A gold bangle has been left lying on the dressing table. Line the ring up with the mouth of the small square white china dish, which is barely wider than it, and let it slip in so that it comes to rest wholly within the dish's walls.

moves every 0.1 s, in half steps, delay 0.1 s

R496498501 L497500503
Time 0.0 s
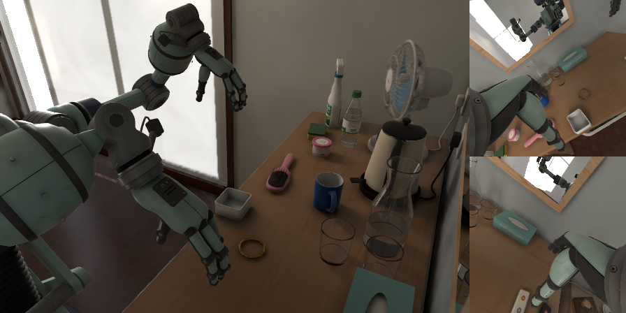C531 R480604345499600500587501450096t515488623i521606624m504606625r487607622e396574305 L485591462500600500413500549096t515512623i521394624m504394625r487393622e427604515

Lm500502500
Li498500500m500519499r500511501
L496498501i496500500m500544485r500542494
Li495500500m501555462r502563467
Lm502541456r503551448
Li498500500m502517469r503523456
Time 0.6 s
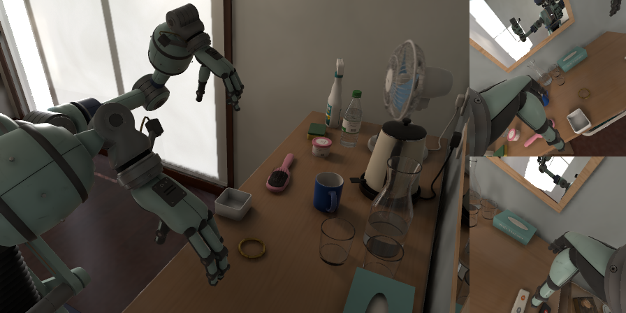C531 R480604345499600500587501450096t515488623i521606624m504606625r487607622e395574305 L485591462500600500413500549080t515512623i517394624m504439609r488438613e427604515

R497500501 Lr501503477
Lm500501494r500500492
Li499500500m500500496r500499496
L500504494t500497501i500504501
L507510483500502500500t500493501i500507501
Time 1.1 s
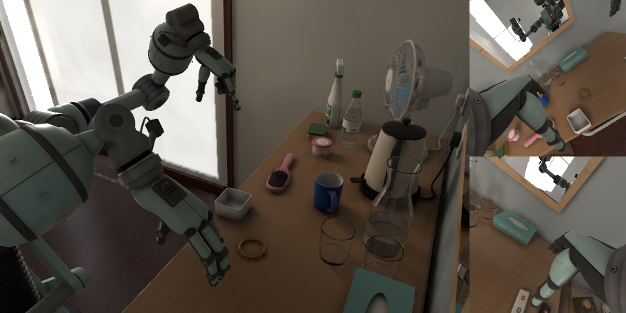C531 R480604345499600500587501450096t515488623i521606624m504606625r487607622e395574305 L485591462500600500413500549072t515512623i515395624m506457576r490460567e427604515

L514522469t500490501i500509501
L520532456500504500500t500489500i500510500
L528546444500506500500t500491499i500510496
L533556435498508499500t500491494i500510491
L534564431498508499500t500489488i500510487
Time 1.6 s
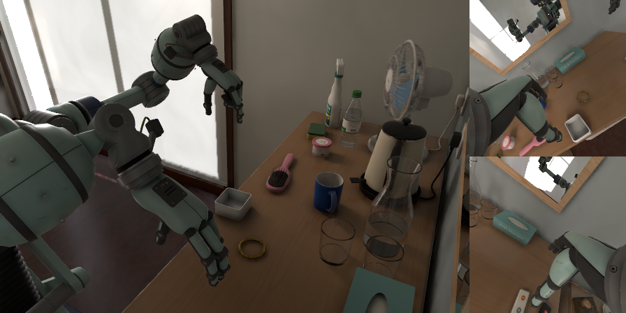C531 R480604345499600500587501450096t515488623i521606624m504606625r487607622e395574305 L490597453500600501414499551051t515499624i515410624m506456575r490459566e427601515

L534566431499510497500t501489484i501509486
L534568433499512497500t501490488i501509491
L533572435499512497500t500491493i501509496
L532576437499510497500t500491498i501510500
L532578439498510499500t501490499i501505500e541428450
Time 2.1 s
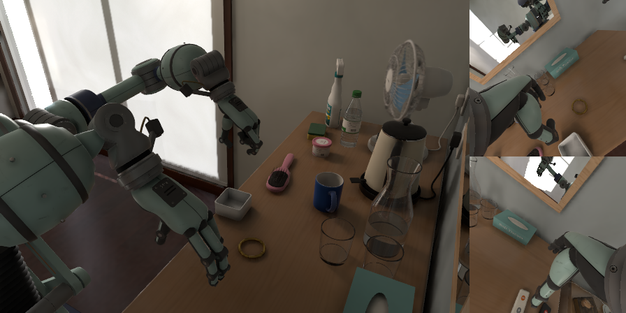C531 R480604345499600500587501450096t515488623i521606624m504606625r487607622e395574305 L500615434500600501419499559026t516482607i516426608m506456575r490459566e429588513

L531578443498512499500t501492500i500505500
L528582444499512497500t500501500i500502499m500500499
L526584450499510497500t500499498i502509497m500500497r500500498
L523588453499510497500t500503500i500502500m500501500r500501500
L521592458499510497500t501498500m500500501
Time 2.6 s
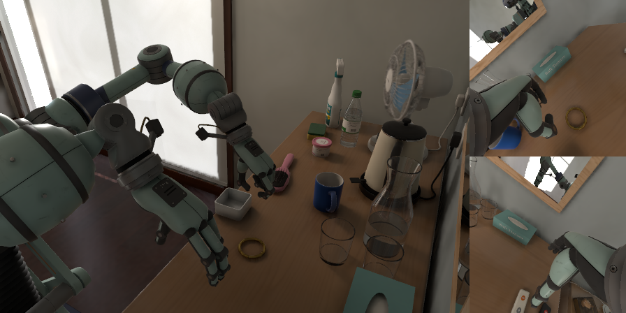C531 R480604345499600500587501450096t515488623i521606624m504606625r487607622e395574305 L508636419499600501426499567014t517475606i518435607m506456573r490459565e438577502

L517596466499508497500t500497500i500501500m500500501r500500501
L512594474t500491497i501508497m500500497r500499498
L507586483498502499500t500498500i500499500m500500501r500499500
L503568490500502500500m500500501r500500501
L499552496i499495502
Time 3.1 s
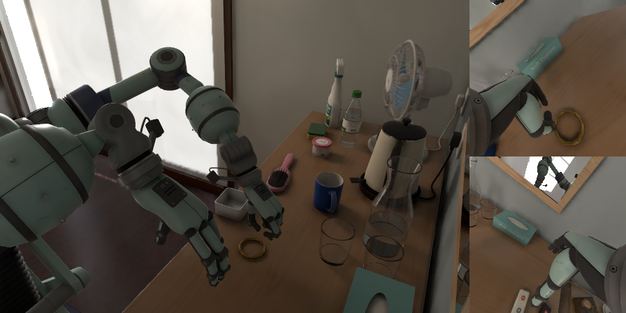C531 R480604345499600500587501450096t515488623i521606624m504606625r487607622e395574304 L512660410499600500430500571005t517468605i518440606m506457572r490459565e449577489

L496534499
L495520503
L495508503
L495502503e515498473
hold
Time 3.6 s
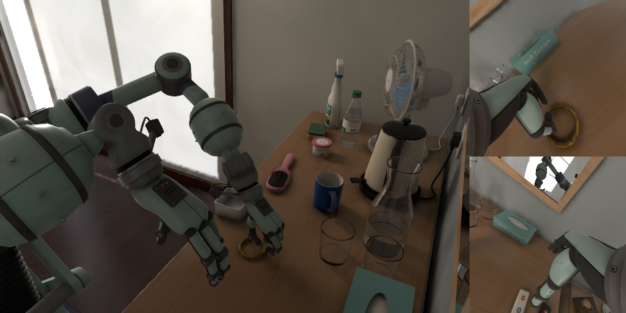C531 R480604345499600500587501450096t515488623i521606624m504606625r487607622e395574304 L513669409499600500430500571010t517471606i518435608m506457574r490460566e452579486

hold
hold
hold
hold
L493496502
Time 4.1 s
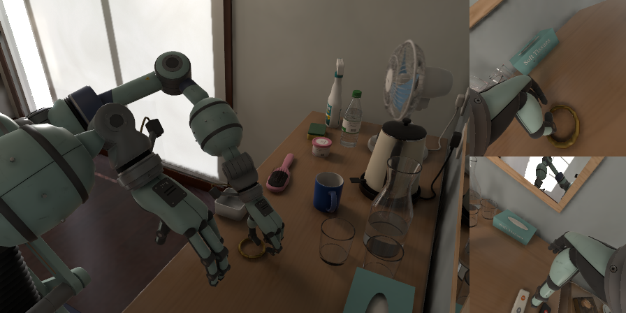C531 R480604345499600500587501450096t515488623i521606624m504606625r487607622e395574305 L513669409499600500430500571010t517471606i518435608m506457574r490460566e452578485

hold
L493498502
hold
hold
hold
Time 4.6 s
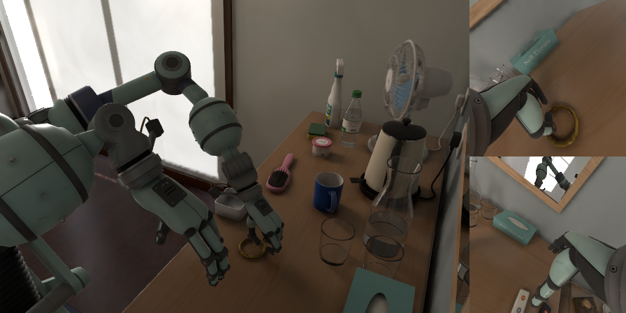C531 R480604345499600500587501450096t515488623i521606624m504606625r487607622e395574305 L513669409499600500430500571010t517471606i518435608m506457574r490460566e451578485

L492502498501500498500
L491504495
L491508495
L493508496
L492510498
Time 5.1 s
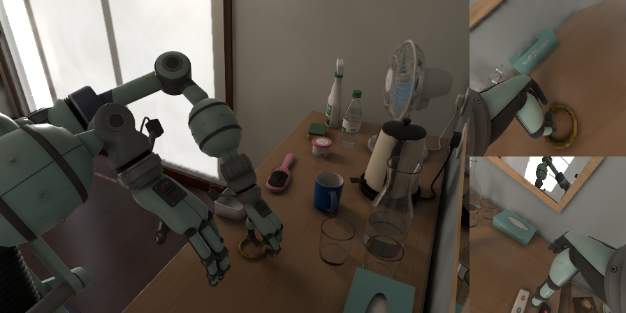C531 R480604345499600500587501450096t515488623i521606624m504606625r487607622e395574304 L512670408500600500430500571010t517471606i518435608m506457574r490460566e452578485

L494510500
L494510500
L496510501
L496512501
L495512503
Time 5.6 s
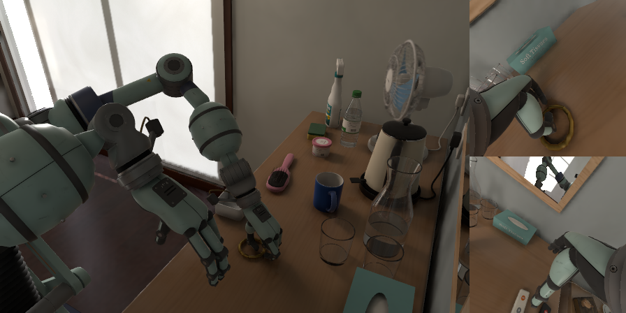C531 R480604345499600500587501450096t515488623i521606624m504606625r487607622e395574304 L512673408500600500430500571010t517471606i518435608m506457574r490460566e453579483

L495510503
L493498502
hold
hold
hold
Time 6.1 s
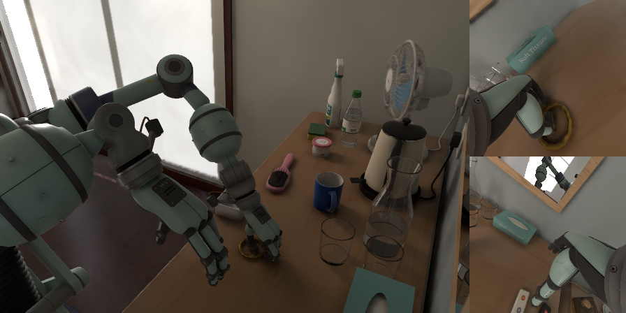C531 R480604345499600500587501450096t515488623i521606624m504606625r487607622e395574304 L512674408500600500430500571010t517471606i518435608m506457574r490460566e453580483

R496498501
hold
Lt500498500i500502500
Lt500495500i500505500
hold
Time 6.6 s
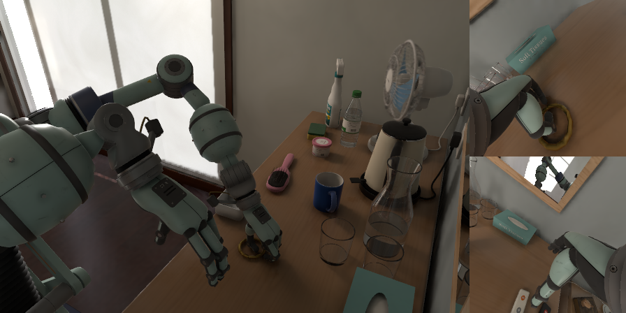C531 R480604345499600500587501450096t515488623i521606624m504606625r487607622e395574304 L512674408500600500430500571010t517470606i518435608m506457574r490460566e453580483

Li501505500
Li501505500
Lt500499500i501505500
Lt500498500i500505500
L495500503t500497500i500505500
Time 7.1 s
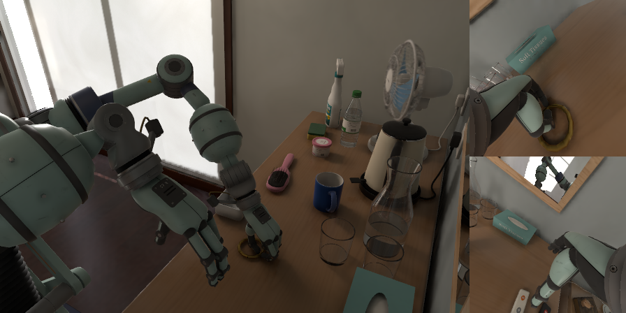C531 R480604345499600500587501450096t515488623i521606624m504606625r487607622e395574304 L512674408500600500430500571001t517465606i519443608m506457574r490460566e453580483

Lt500501500i499500500
L495500503t500499499i500502499r500500499
Lt501497497i501504497m500500497r500500497
Lt501494497i501505497
L496498501m500500497r500500497
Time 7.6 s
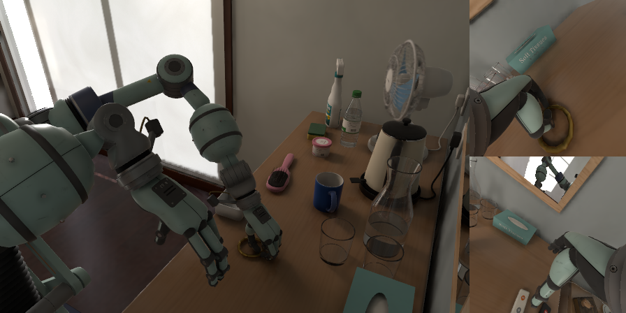C531 R480604345499600500587501450096t515488623i521606624m504606625r487607622e395574304 L512674408500600500430500571000t517465606i519446608m506457573r490460565e453580483

L494490500t500494498i501506498m500500497r500500497
L493480502m500500497r500500497
L492466506i501506497m500500497r500500497
L491454510498500499500m500500497r500500497
L487440521493504496500
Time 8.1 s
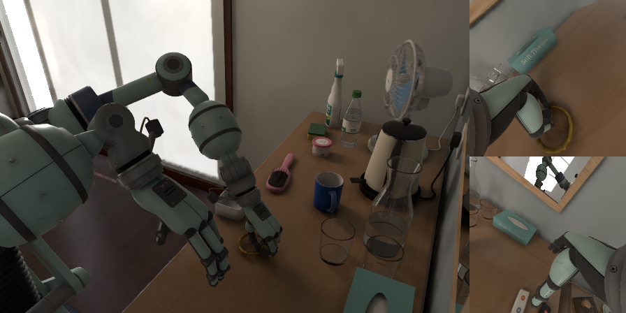C531 R480604345499600500587501450096t515488623i521606624m504606625r487607622e395574304 L512671408500600500430500571000t517464606i519446608m507457568r490460560e452578485

L482436536485508493500m500500497r500499498
L478440552480512492500
L473450561476514488500
L469462566473516487500m500499498r499499499
L468472568473518487500
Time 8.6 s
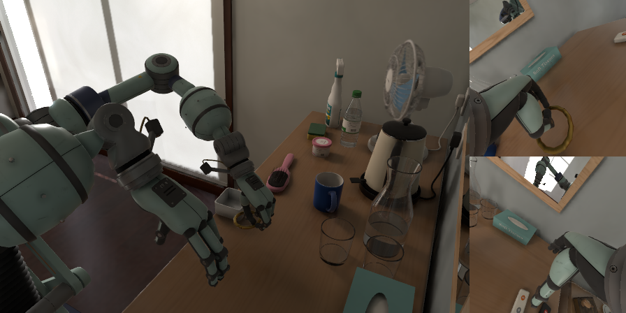C531 R480604345499600500587501450096t515488623i521606624m504606625r487607622e395574304 L509656417507599486436515576000t517464606i519446608m507456565r490459557e438587505

L468482570473518487500
L469486572473516487500m500499499r500499499
L467492578473516487500e438590518
L465496577476516488500e448576507
L469500566483512493500
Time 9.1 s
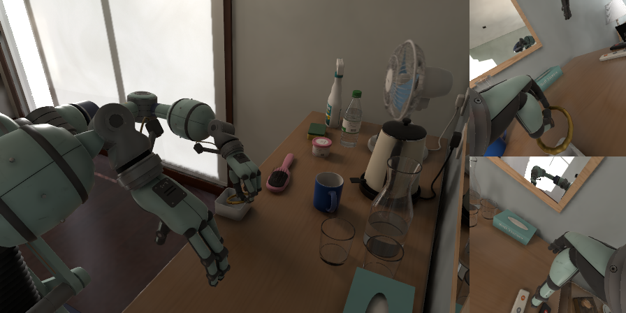C531 R480604345499600500587501450096t515488623i521606624m504606625r487607622e395574304 L503650435515591461451541577000t517464606i519446608m507455562r490457556e416620519

L476502549490508497500
L487500527496504499500
L494500513
L496498505
hold
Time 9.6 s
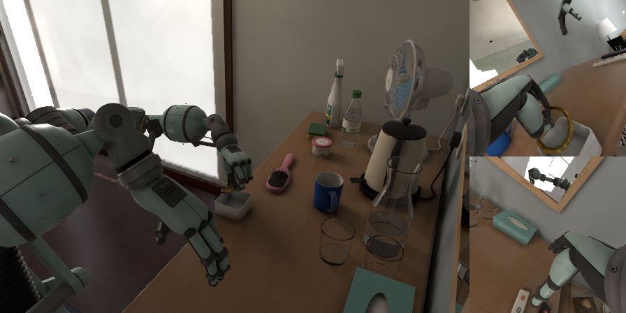C531 R480604345499600500587501450096t515488623i521606624m504606625r487607622e395574304 L498650446516586452457550576000t517464606i519446608m507455562r490457556e406631519

hold
hold
hold
L496498499
hold
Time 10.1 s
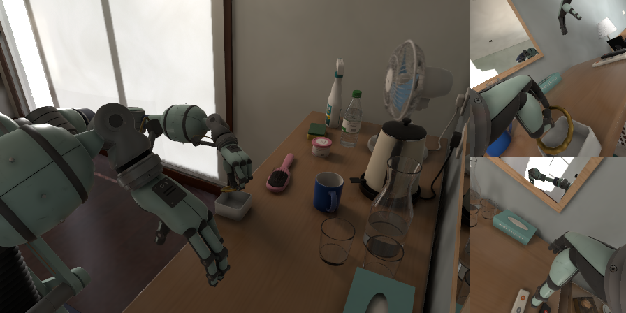C531 R480604345499600500587501450096t515488623i521606624m504606625r487607622e395574304 L498650447516587453457549576000t517464606i519446608m507455562r490457556e406631519

L496498499
hold
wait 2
L497500497497506501500
L495506496496512501500
L495508496495516503500
